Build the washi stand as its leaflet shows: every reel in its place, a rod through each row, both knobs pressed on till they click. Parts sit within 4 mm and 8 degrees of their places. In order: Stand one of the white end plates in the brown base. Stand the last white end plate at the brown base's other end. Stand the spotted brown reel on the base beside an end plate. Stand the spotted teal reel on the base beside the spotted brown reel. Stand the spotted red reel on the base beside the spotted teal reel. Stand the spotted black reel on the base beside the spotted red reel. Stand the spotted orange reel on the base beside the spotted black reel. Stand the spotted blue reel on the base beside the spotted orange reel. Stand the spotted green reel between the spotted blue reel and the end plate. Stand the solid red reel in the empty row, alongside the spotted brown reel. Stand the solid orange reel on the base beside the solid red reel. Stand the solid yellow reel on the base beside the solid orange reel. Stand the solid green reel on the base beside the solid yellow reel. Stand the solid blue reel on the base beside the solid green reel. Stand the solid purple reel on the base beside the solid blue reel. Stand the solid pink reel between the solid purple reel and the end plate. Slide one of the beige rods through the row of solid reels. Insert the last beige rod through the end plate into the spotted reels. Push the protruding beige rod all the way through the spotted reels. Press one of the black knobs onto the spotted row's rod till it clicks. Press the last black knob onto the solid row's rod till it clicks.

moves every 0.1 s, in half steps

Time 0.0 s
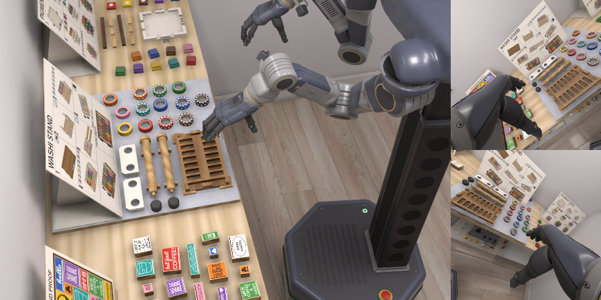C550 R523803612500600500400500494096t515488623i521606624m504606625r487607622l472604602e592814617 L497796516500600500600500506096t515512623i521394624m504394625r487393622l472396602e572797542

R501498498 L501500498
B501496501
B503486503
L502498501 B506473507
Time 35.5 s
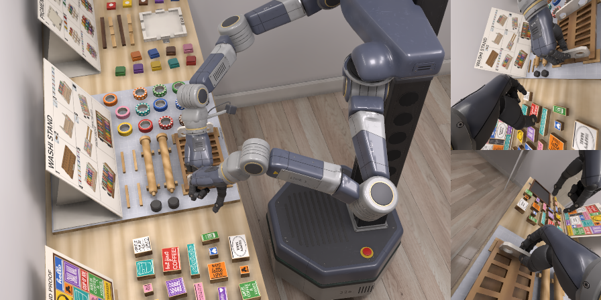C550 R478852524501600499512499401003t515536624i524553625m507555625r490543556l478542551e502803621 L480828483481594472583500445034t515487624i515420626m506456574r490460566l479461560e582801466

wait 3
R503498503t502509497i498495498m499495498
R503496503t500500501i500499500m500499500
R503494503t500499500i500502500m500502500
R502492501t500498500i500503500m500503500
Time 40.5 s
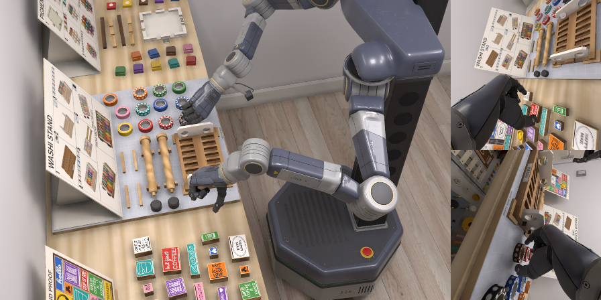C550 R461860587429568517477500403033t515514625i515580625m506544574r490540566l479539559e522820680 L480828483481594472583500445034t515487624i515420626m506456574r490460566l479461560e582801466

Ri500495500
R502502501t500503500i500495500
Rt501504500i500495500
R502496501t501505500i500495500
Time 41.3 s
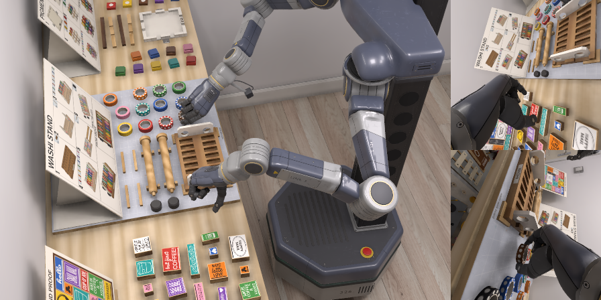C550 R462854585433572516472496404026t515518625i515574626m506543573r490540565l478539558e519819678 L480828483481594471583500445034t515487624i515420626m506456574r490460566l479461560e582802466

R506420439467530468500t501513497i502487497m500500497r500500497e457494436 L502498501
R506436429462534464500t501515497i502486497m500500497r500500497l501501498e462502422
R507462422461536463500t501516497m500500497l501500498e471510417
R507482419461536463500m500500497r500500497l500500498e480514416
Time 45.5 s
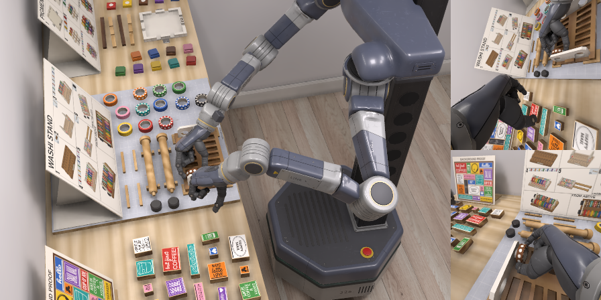C550 R469856528511579440402500481026t516518624i516573625m506545563r490543556l478542551e521834634 L480828483481594472583500445034t515487624i515420626m506456574r490460566l479461560e582801466

Rt500508499i500493499
R503496503t501500500i500499500
R504494501t500498500i500501500
R503492503t500497500i500502500
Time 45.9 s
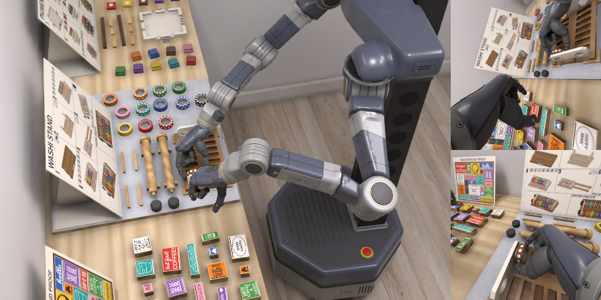C550 R469855528511579440402500481029t516516624i516575625m506545563r490543556l478542551e521834634 L480828483481594472583500445034t515487624i515420626m506456574r490460566l479461560e582801466

R502480504502498501500t500497500i500504500e485488503
R498466509505494504500t500493500i500509500m500499503r500499502l500499501
R487454521512484516500m500499506r500498504l500500503
R479448537522472530500i500506500r500499503l500499503
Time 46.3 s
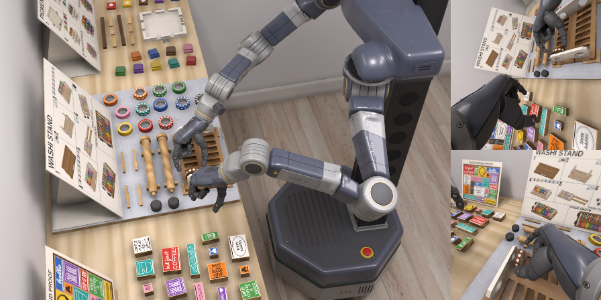C550 R467848531509584447404492472039t516509624i516583625m506543567r490541559l478541553e517831636 L480828483481594472583500445034t515487624i515420626m506456574r490460566l479461560e582801466

R471450554527464539500t499499500m500500506r500499506l501497504
R464460569530462542500m500500506l501498505
R453476581530462542500r500499505e475468563
R448488590531460540500m500500503r500500502
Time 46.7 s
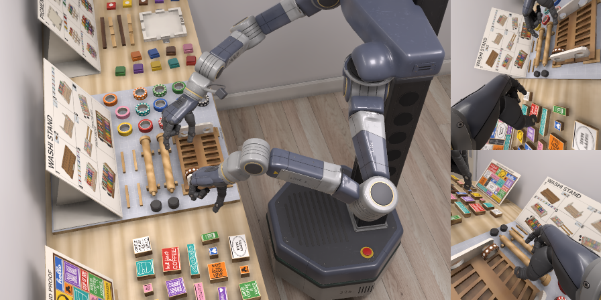C550 R457841548492594468422474443040t515509624i515584625m506543573r490540565l479539558e511824647 L480828483481594472583500445034t515487624i515420626m506456574r490460566l479461560e582802466

R447494594531460540500r500500502l500500502
R450498594530460542500
R449500596530460542500e501470569
R449500596531460543500e502464568
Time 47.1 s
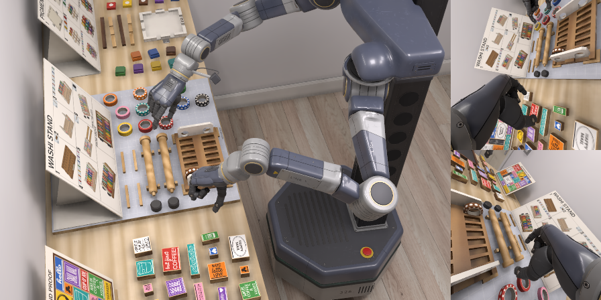C550 R444841569469594485453471417040t515509624i515584625m506543574r490540566l478539560e510818663 L480828483481594472583500445034t515487624i515420626m506456574r490460566l479461560e582801466

R449502599531462543500
R450508597530462542500
R452522588530460542500
R457538580533460542500
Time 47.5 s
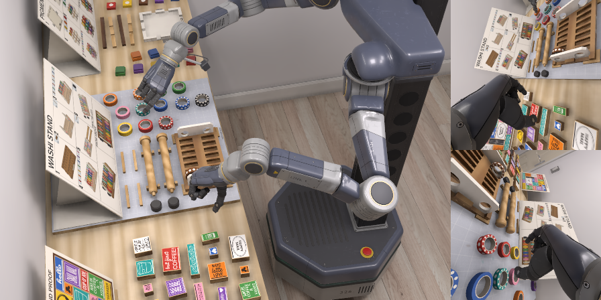C550 R432844590443582492488483402040t515509624i515584625m506543574r490540566l478539560e513814675 L480828483481594472583500445034t515487624i515420626m506456574r490460566l479461560e582801466

R468552565531464540500
R478560550525468535500
R487550531517476523500
R494536516509488514500
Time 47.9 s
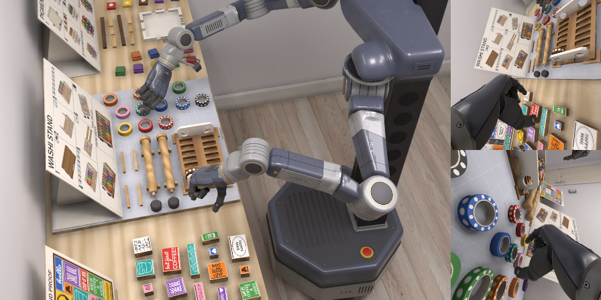C550 R426855599428569491511499401040t515509624i515584625m506543574r490540566l478539560e518818678 L479828483481594472583500445034t515487624i515420626m506456574r490460566l479461560e582801466

R500518506505496507500
hold
hold
hold
hold
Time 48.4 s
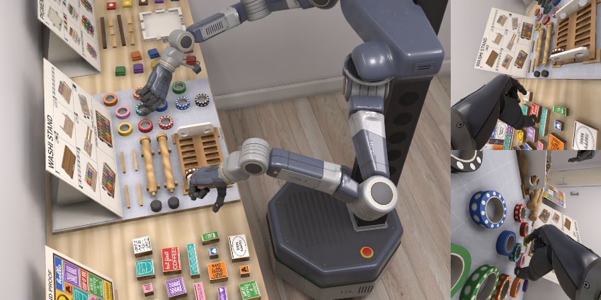C550 R426857599427568492511500401040t515509624i515584625m506543574r490540566l478539560e519819677 L480828483481594472583500445034t515487624i515420626m506456574r490460566l479461560e582801466

R500508500t500505500i499495500e497498497
R500520500e497502495
R500522500i500495500
R503518500t500504500i500495500
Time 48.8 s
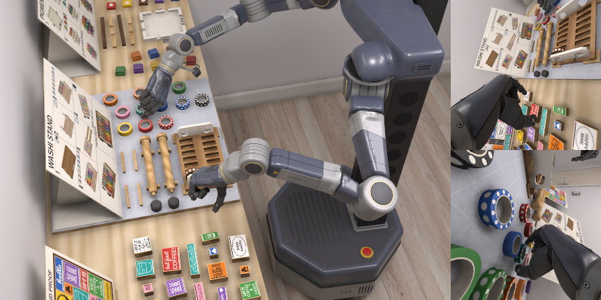C550 R426860599427568492511500401033t515513624i515579625m506543574r490540566l478539560e519820677 L479828483481594472583500445034t515487624i515420626m506456574r490460566l479461560e582801466

R502508501i500495500
R502502501t500504500i500495500
Rt500504500i500495500
R502498501t500504500i500495500
R503484500498500499500t501503500
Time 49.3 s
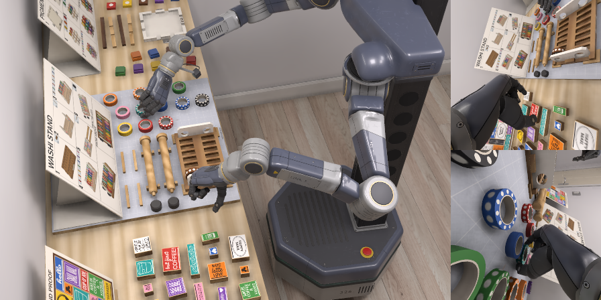C550 R426861599427568492511500401027t515517624i515574626m506543574r490540566l478539560e519820676 L480828483481594472583500445034t515487624i515420626m506456574r490460566l479461560e582801466

R505466497495504496500t501509499i501491498m500500498r500500498l501501498
R513440482489516485500t501515498i502485497m500500497r500500497
R521422463481528473500t501516497m500500497l501501497
R532424445475536465500t501518497i502484497m500500497r500500497
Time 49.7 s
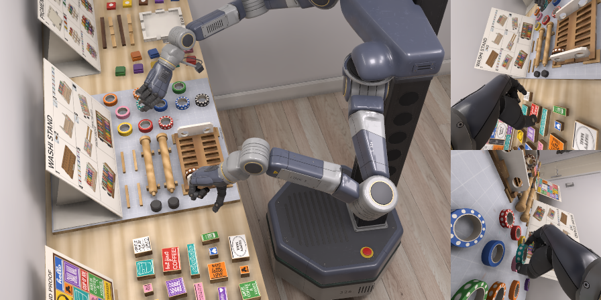C550 R429850595435575494500491400025t515518624i515573625m506543571r490540564l479540558e516815677 L479828483481594471583500445034t515487624i515420626m506456574r490460566l479461560e582801466

R541436435472540462500m500500497r500500497l501500498e472478478
R548458423470540461500i502483496m500500497l500500498e475492465
R551478417470540461500m500500497r500500497l500500498
R553490414472542459500
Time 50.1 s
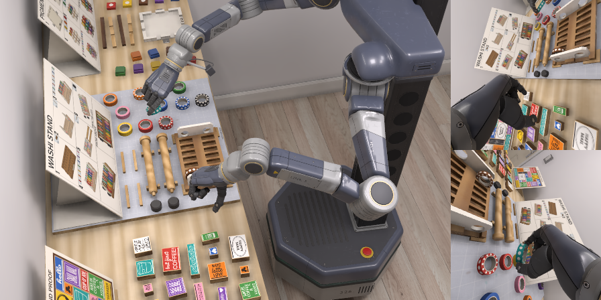C550 R439841578457590492466476409025t515518624i515573625m506543568r490540561l479540555e511814670 L480828483481594472583500445034t515487624i515420626m506456574r490460566l479461560e582801466

R555494412472542459500m500500497r500501497l500501498
R555498412470542461500
R555498415470542461500e495524432
R555500415470540461500m500501498r500501498l500501498e498518432
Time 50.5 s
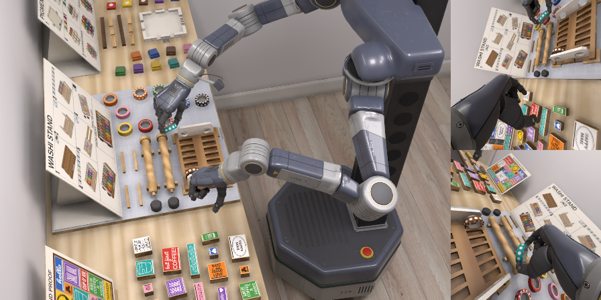C550 R452841558482597481432474432025t515518624i515573625m506543565r490541558l478541553e509820655 L480828483481594472583500445034t515487624i515420626m506456574r490460566l479461560e582802466

R554504417470540461500e505520430
R550514427470542461500e512524434
R546524434470540461500m500501499r500501499e517526443
R536532446473538464500
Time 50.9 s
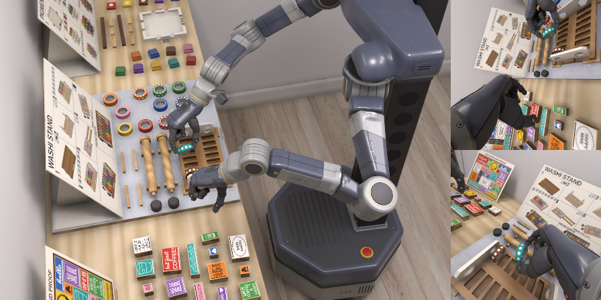C550 R464844540503593462409487461026t515518624i515573625m506545563r490542556l478542551e512825641 L480828483481594472583500445034t515487624i515420626m506456574r490460566l479461560e582801466

R528536461477534469500
R520534477484522478500
R511526491491512489500
R504514498
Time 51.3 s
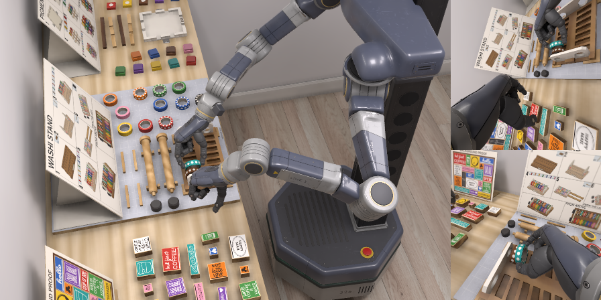C550 R468851533510586450402500479026t515518624i515573625m506545563r490543556l478542551e516830636 L480828483481594472583500445034t515487624i515420626m506456574r490460566l479461560e582801466

R502504501
hold
hold
hold
R499500507491502498500
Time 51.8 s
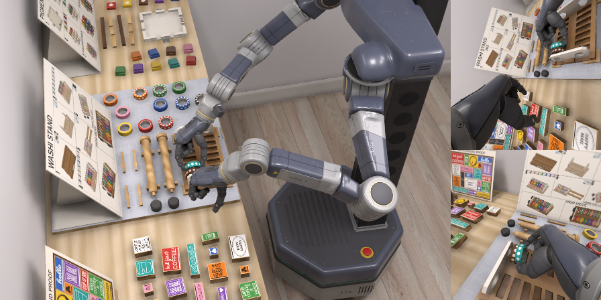C550 R468852533510586450402499480026t515518624i515573625m506545563r490543556l478542551e517830636 L480828483481594472583500445034t515487624i515420626m506456574r490460566l479461560e582801466

R496504510485504495500
R498506509490502496500
R500504506
R502502501
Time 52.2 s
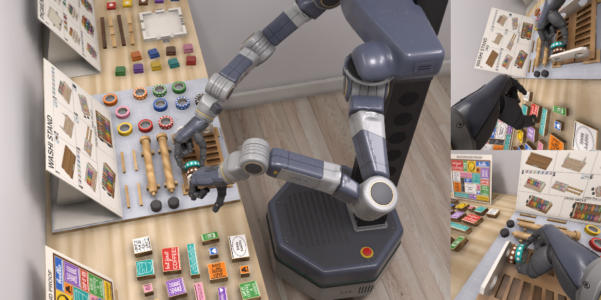C550 R467853534511582444402500481026t515518624i515573625m506545563r490543556l478542551e519833638 L480828483481594472583500445034t515487624i515420626m506456574r490460566l479461560e582801466

R503502497
R501502498497500500500
R500504503493500499500
R501506508490500499500
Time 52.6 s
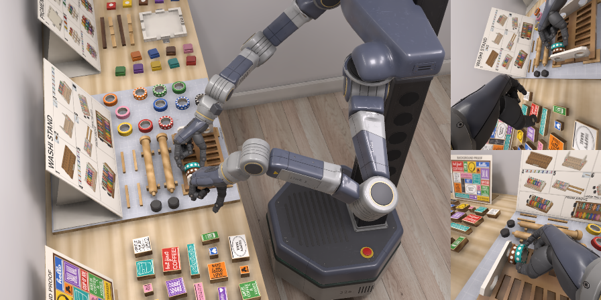C550 R467854534511580442402500481026t515518624i515573625m506545563r490543556l478542551e520834638 L480828483481594472583500445034t515487624i515420626m506456574r490460566l479461560e582801466

R501506508489500498500
R502506507487500497500
R499506507489500498500
R500502506493500499500
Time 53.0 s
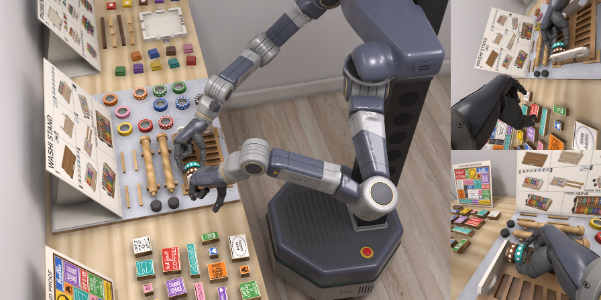C550 R467855535513575435402500481026t515518624i515573625m506545563r490543556l478542551e523836641 L480828483481594472583500445034t515487624i515420626m506456574r490460566l479461560e582801466

hold
hold
hold
hold
Rt501509499i500492499
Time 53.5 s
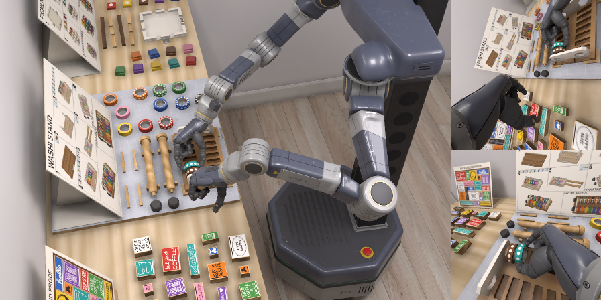C550 R467855535513574434402500481026t515518624i515573625m506545563r490543556l478542551e524837641 L480828483481594472583500445034t515487624i515420626m506456574r490460566l479461560e582801466

R503498503t501500500i500499500
R503496503t500498500i500501500
R503492503t500497500i501502500
R502478504503498503500t500497500i501504500
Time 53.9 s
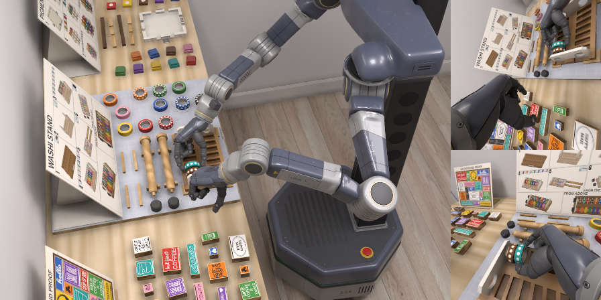C550 R467854535513574434402500481030t515515625i516575626m506545563r490543556l478542551e524837641 L480828483481594472583500445034t515487624i515420626m506456574r490460566l479461560e582801466

R498464509508496507500t500493500i500509500m500499503r500499502l500499501
R492450522518486519500i500509500m500499506r500497503l500500503e463470513
R486444538532476530500i499507500r500498506l500499504
R480452551539470537500m500500506r500499504
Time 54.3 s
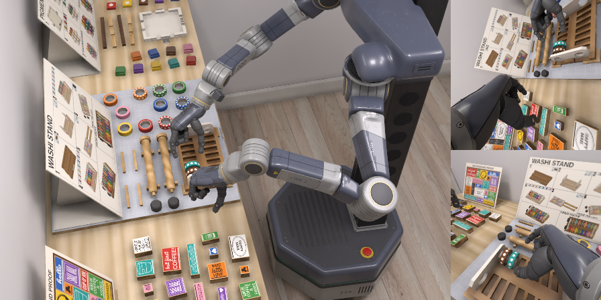C550 R464844541506586450406488467041t515509625i515585626m506544568r490540560l478541555e517831644 L479828483481594472583500445034t515487624i515420626m506456574r490460566l479461560e582802466

R477464557542466540500m500500505r500500503l501497504
R476478561543466542500m500499505r500500502l501498503
R476490564543466542500r500500502l501499503e479464543
R478498565542466540500r500500502e482464545
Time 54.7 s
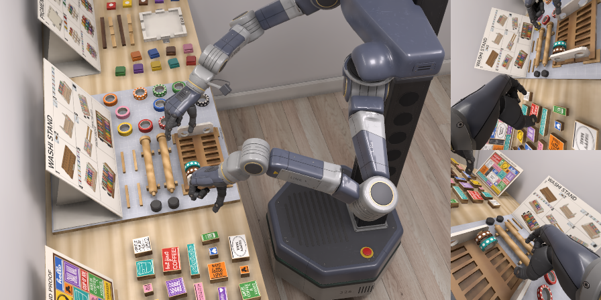C550 R458841556486597480425476439041t515508625i515585626m506543574r490540563l479539558e511823652 L480828483481594472583500445034t515487624i515420626m506456574r490460566l479461560e582801466

R478500565542468540500r500500502e488466545
R479500564544468541500r500500502l500500501
R478504565544466541500
R479518564544466541500
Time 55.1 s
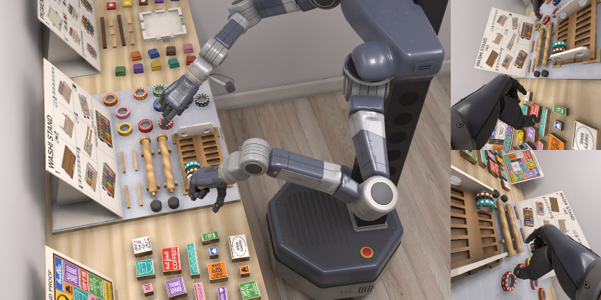C550 R451842571457590505450481415041t515508625i515585626m506543574r490540566l479539559e509816663 L480828483481594472583500445034t515487624i515420626m506456574r490460566l479461560e582801466

R479534561541468541500
R481550558540468540500e516494546
R485562551536472534500e518500540
R492556533524482524500e516508522
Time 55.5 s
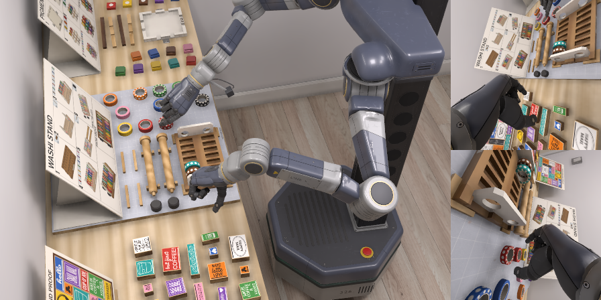C550 R446853583432571516474497403041t515508625i515585626m506543574r490540566l479539559e513815673 L480828483481594472583500445034t515487624i515420626m506456574r490460566l479461560e582802466

R497542516514490512500e512512508
R500522506e507508501
hold
hold
hold
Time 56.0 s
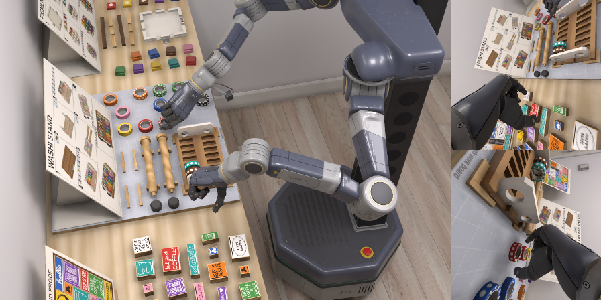C550 R446857584429568517477500403041t515508625i515585626m506543574r490540566l479539559e515817674 L480828483481594472583500445034t515487624i515420626m506456574r490460566l479461560e582801466

hold
R500508503499500502500t500504500i500497500
R500518503
R500522503t500504500i500496500
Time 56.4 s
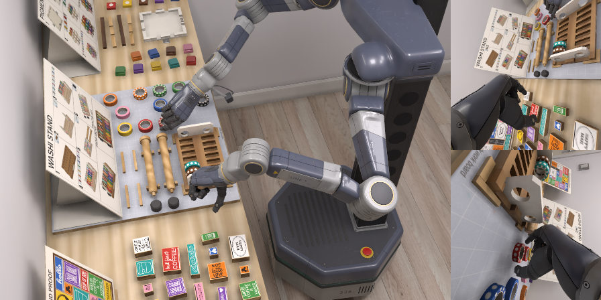C550 R446859584429568517477500403037t515511625i515583626m506543574r490540566l479539559e516818674 L480828483481594472583500445034t515487624i515420626m506456574r490460566l479461560e582801466

R500518500t500503500i500496500
R502510501t500503500i500496500
Rt500503500i500495500
R502500501t500504500i500495500
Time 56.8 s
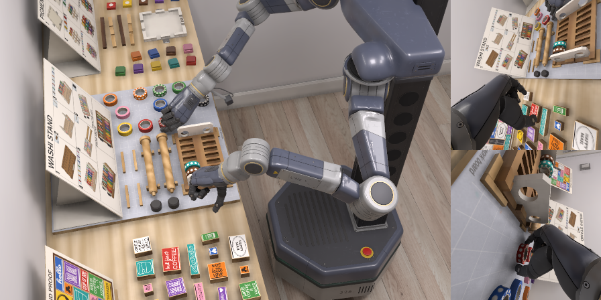C550 R446861584429568517477500403031t515514625i515577626m506543574r490540566l479539559e516820673 L480828483481594472583500445034t515487624i515420626m506456574r490460566l479461560e582801466

R502496501t500504500i500494500
R503484500498502499500t500504500i500494500
R504464495495504496500t501500500i500498500
R510438479485512487500t501506499i501493499
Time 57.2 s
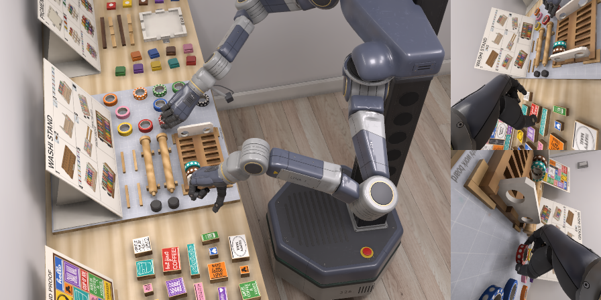C550 R446856583431571517474498403028t515516625i515574626m506543574r490540566l479539559e515818673 L479828483481594472583500445034t515487624i515420626m506456574r490460566l479461560e582801466

R515416465474524475500t501513498i501488497m500500497r500500497l500500498e470478471
R521420452467532468500t501517497i502484496l501500497e469486457
R523438446462534464500m500500497r500500497e474496448
R524462444461534463500t501518497i502484497m500500497r500500497l501501497
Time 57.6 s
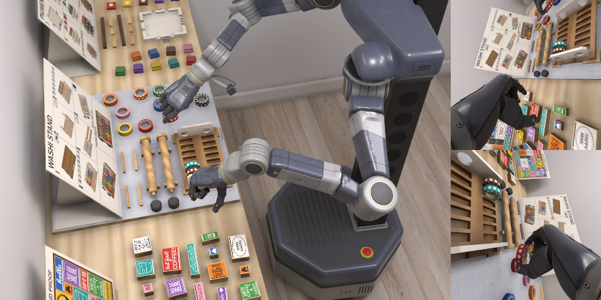C550 R451841572455589509450483415026t515517624i515572625m506543571r490540562l479539557e509816665 L480828483481594472583500445034t515487624i515420626m506456574r490460566l479461560e582802466

R524480444461536463500m500500497r500500497
R524492444462536462500m500500497r500500497l500500498
R524496444462536464500t501517497m500500497r500500497l500500498
R526500446462536464500
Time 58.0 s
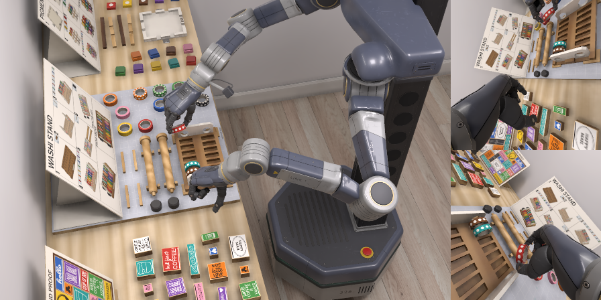C550 R458840558482598490423480439025t515518624i515572626m506543567r491540559l479540554e509820652 L479828483481594472583500445034t515487624i515420626m506456574r490460566l479461560e582801466

R526502446461534463500m500500497r499501498l500501498e510520458
R526510449461534463500e514522462
R525520450462536464500e521530463
R524534454465534467500m500501498r500501499l500501499e528534468
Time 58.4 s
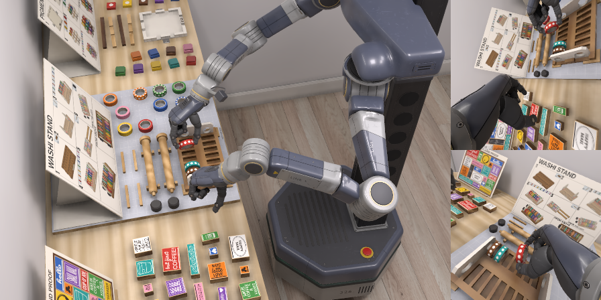C550 R464844545504593463406491467025t515518624i515572626m506543564r490541557l478541552e512826643 L480828483481594472583500445034t515487624i515420626m506456574r490460566l479461560e582801466

R521540460467528471500
R514538475477520480500
R508528491488510490500m500501500r500502499l500501499
R504514498
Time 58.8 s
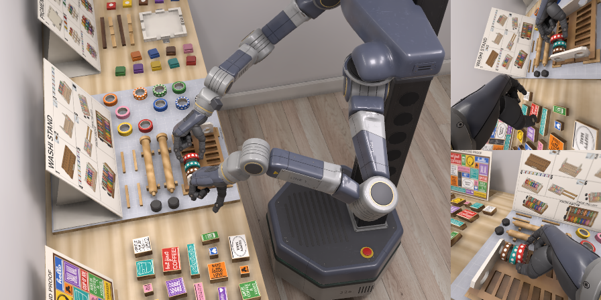C550 R467851539510586449402500479026t515518624i515572626m506545563r490542556l478542551e518832640 L480828483481594472583500445034t515487624i515420626m506456574r490460566l479461560e582801466

R502504501
hold
hold
hold
R500502503497502500500
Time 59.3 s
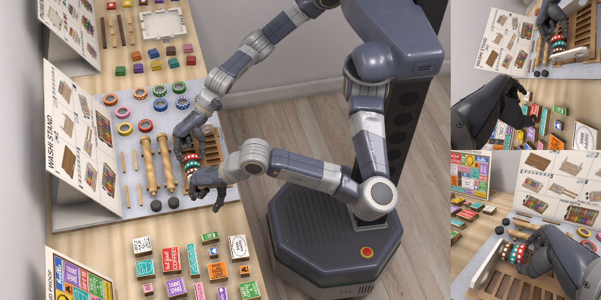C550 R467852539510586449402499480026t515518624i515572626m506545563r490543556l478542551e519832640 L480828483481594472583500445034t515487624i515420626m506456574r490460566l479461560e582801466

R499508504497504500500
R499508504
R500504503
R503502500
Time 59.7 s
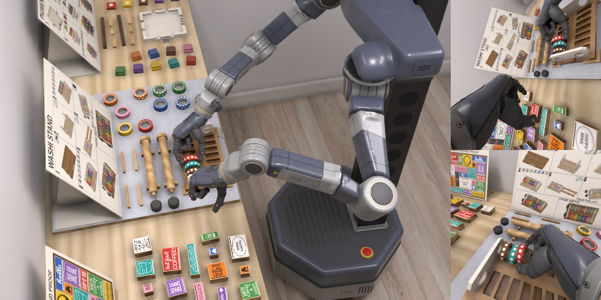C550 R466853539509585448402499481026t515518624i515572626m506545563r490543556l478542551e520833640 L480828483481594472583500445034t515487624i515420626m506456574r490460566l479461560e582801466

R504502498498500499500
R503502500496500499500
R502504504493500499500
R499506507491500498500
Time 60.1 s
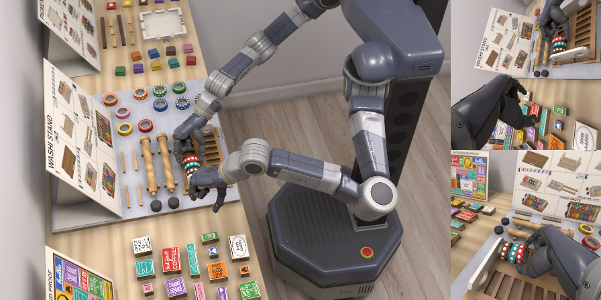C550 R466854539510583445402500481026t514518624i515572626m506545563r490543556l478542551e521834641 L480828483481594472583500445034t515487624i515420626m506456574r490460566l479461560e582801466

R501506508489500498500
R501506508487500499500
R500506506489500498500
hold
